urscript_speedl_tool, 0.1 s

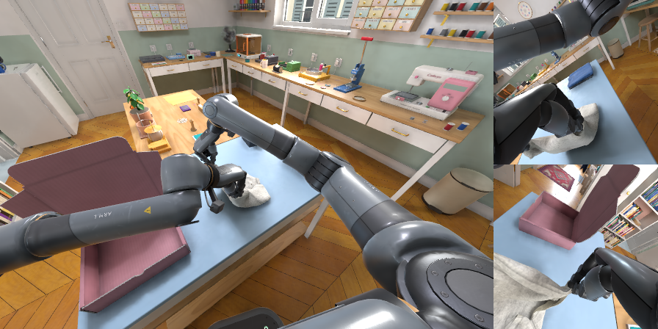R -134 423 463, 15 99 4, -95 15 -26, 0, tips 11 44 123, 24 48 124, 6 45 63, -14 43 56. L -28 413 315, 11 99 11, -65 15 -75, 0, tips 15 -39 124, 24 -49 124, 6 -52 125, -13 -48 121. Base. Head -14 43. Camera 580, 0 68 73, 100 0 0

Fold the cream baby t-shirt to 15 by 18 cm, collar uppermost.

speedl(in_tool([0.042, 0.063, 0.011, 0.00, -0.01, -0.05]), a=5) # right
rq_move(255) # right
set_thumb([0.000, 0.000, 0.000]) # right
set_index([0.000, 0.000, 0.000]) # right
set_middle([0.000, 0.000, 0.000]) # right
set_ring([0.000, 0.000, 0.000]) # right
speedl(in_tool([-0.034, 0.065, 0.016, 0.00, 0.00, 0.00]), a=5) # left
rq_move(255) # left
set_thumb([0.000, 0.000, 0.000]) # left
set_index([0.000, 0.000, 0.000]) # left
set_middle([0.000, 0.000, 0.000]) # left
set_ring([0.000, 0.000, 0.000]) # left
set_base([0.000, 0.000, 0.00])
set_head([0.00, 0.00])
